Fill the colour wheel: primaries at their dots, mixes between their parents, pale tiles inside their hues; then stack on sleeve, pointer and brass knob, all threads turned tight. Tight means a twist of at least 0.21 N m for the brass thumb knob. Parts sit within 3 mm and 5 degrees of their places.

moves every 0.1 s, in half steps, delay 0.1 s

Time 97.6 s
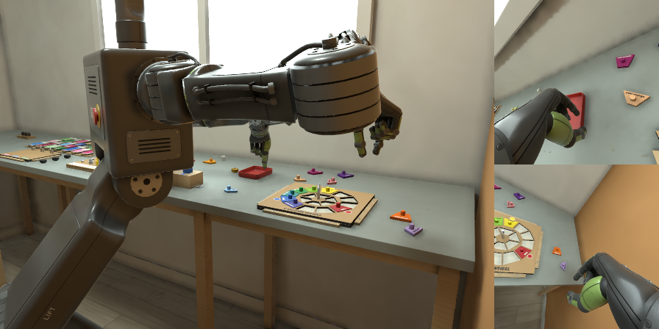C514 R564540440500600500587500550013t515527624i515567625m507544574r490540566l478539560e523505354 L514579580501600503491503400013t515473624i515433625m507457574r490460565l479461559e438536578

L414498602498496501500
L415498600
L415498600500498500500
L417498599500498500500
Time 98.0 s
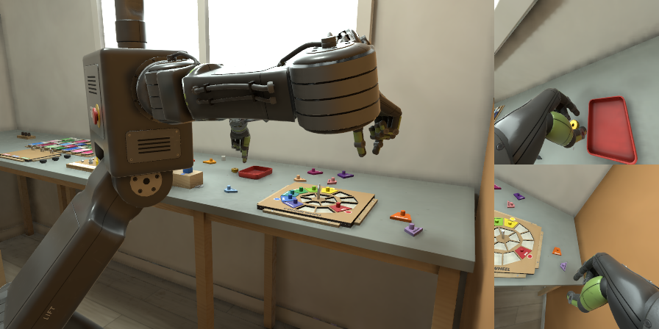C514 R564540440500600500587500550013t515527624i515567625m507544574r490540566l478539560e523505354 L495579602501600501492502400013t515473624i515433625m507457574r490460566l479461560e416531584

L415500600498496501500
L415498600
L420498597
L423498590500498500500
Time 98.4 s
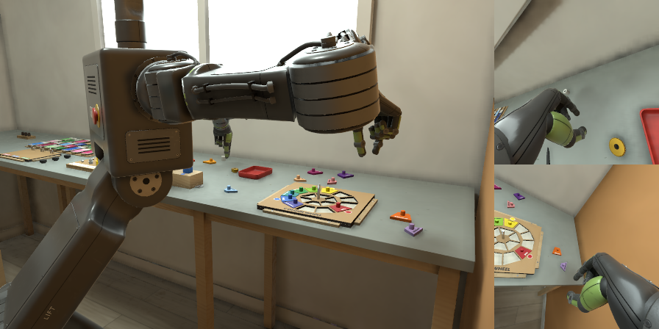C514 R564540440500600500587500550013t515527624i515567625m507544574r490540566l478539560e523505354 L477580623500600500494500400013t515473624i515433625m507457574r490460566l479461560e400524584

L434496577
L445498563500498500500
L459502545
L475508529
